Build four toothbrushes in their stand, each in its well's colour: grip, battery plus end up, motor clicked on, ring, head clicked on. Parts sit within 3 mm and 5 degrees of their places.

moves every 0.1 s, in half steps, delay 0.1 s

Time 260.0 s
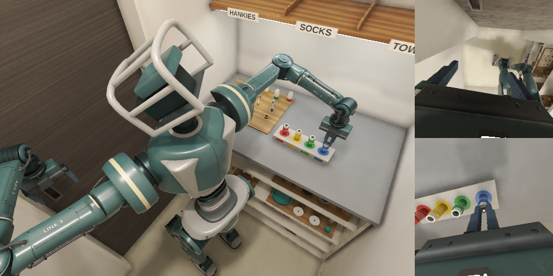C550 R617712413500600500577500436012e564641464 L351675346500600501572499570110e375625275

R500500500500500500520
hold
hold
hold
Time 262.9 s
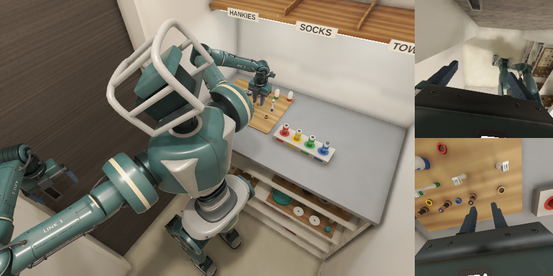C550 R547714491499600501577501436032e477632479 L351675346500600501572500570110e375625275

R486522518
R496514506
R500506500
R500502500
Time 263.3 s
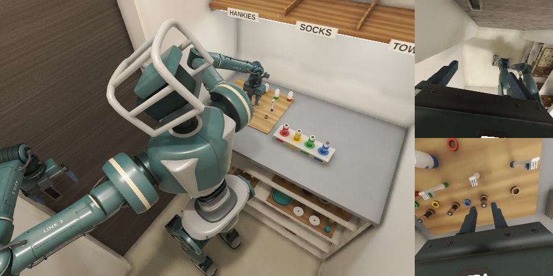C550 R544718495499600501577501436032e477634479 L351675346500600501572500570110e375625275

hold
hold
hold
R502512500
R502522500
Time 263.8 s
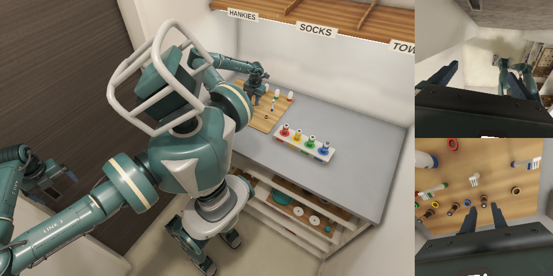C550 R544719495499600501577501436032e477634479 L351675346500600501572499570110e375625275

R502524502
R500518502
R500510500
hold
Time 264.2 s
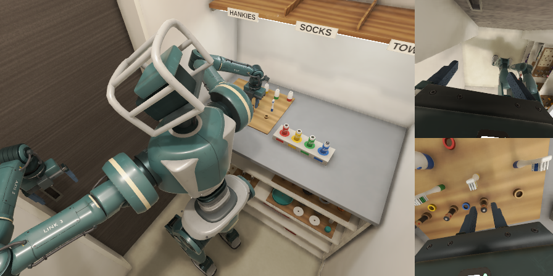C550 R544723495499600501577501436032e478636480 L351675347500600501572499570110e375625275

hold
R500500500500500500476
hold
hold
